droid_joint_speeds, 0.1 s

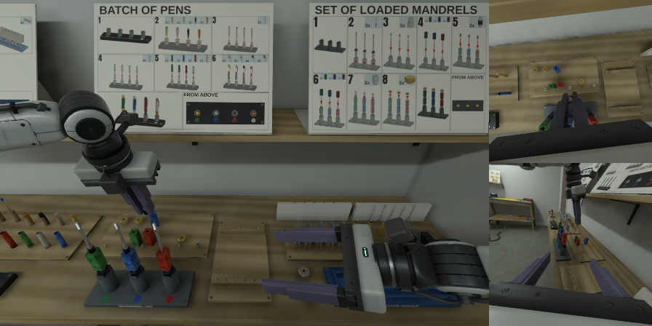R joints 114 52 -143 121 -131 -20 30, 422 -35 1000, 23 91 -34, 97 -24 0, 100. L joints 112 53 -107 105 89 -78 58, 525 268 1013, 29 3 -96, 12 -99 0, 11. Torso joints 374. Base. Head 4 31. Camera 160 6 1366, 85 6 -52, 7 -100 0

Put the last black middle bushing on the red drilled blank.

[-0.01, 0.00, 0.00, -0.01, 0.00, -0.01, 0.00, 0.22, 0.44, -0.10, 0.10, 0.41, 0.37, -0.29, 0.32, 1.00, 0.002, 0.000, 0.000, 0.00, 0.00, 0.00]
